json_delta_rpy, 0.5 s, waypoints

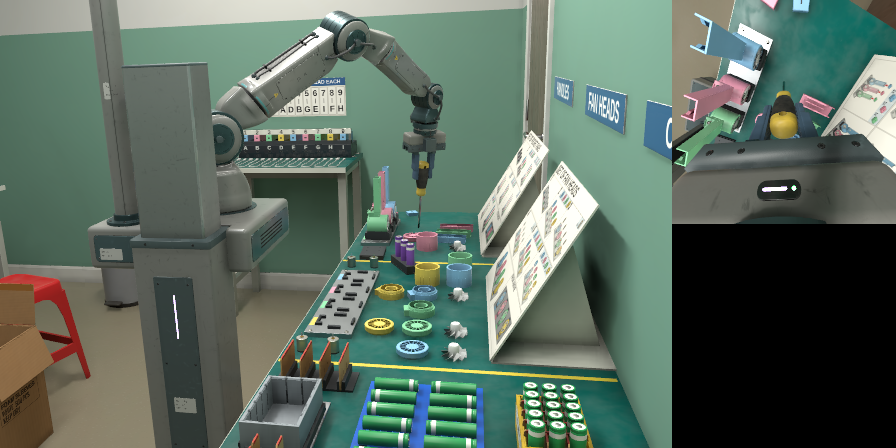R 535 -421 964, 13 7 -99, 49 -87 0, 32. Base. Camera -1286 -548 1285, 95 20 -24, 20 -98 -4

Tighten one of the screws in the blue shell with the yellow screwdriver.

{"arm": {"position": {"x": -3.2, "y": -1.3, "z": 17.8}, "rotation": {"roll": -0.4, "pitch": 1.5, "yaw": -0.1}, "grip": 0.00}, "base": {"forward": -0.2, "left": -0.1, "turn_left": 0.0}}
